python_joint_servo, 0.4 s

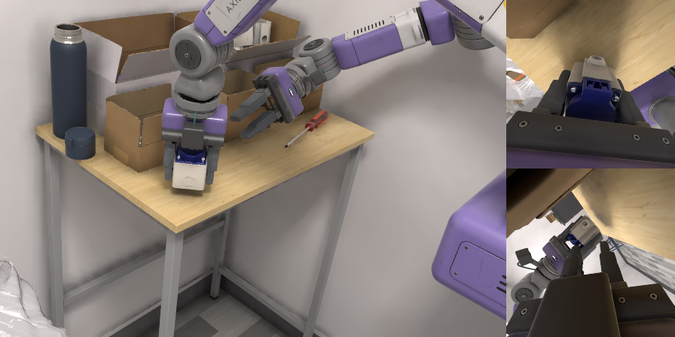R joints 24 85 36 59 11 52 2, 577 32 84, 1 92 -40, -41 -36 -84, 27. L joints -9 64 -24 81 14 33 120, 562 171 39, 10 -10 -99, -72 -69 0, 56. Torso joints 237. Camera 9 735 493, 53 -70 -48, -74 -66 14
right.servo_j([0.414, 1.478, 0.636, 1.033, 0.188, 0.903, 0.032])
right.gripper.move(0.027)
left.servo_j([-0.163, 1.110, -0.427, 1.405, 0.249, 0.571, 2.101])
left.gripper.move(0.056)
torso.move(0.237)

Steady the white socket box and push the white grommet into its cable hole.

right.servo_j([0.413, 1.479, 0.636, 1.031, 0.188, 0.903, 0.032])
left.servo_j([-0.242, 1.224, -0.562, 1.275, 0.327, 0.677, 2.414])
left.gripper.move(0.046)
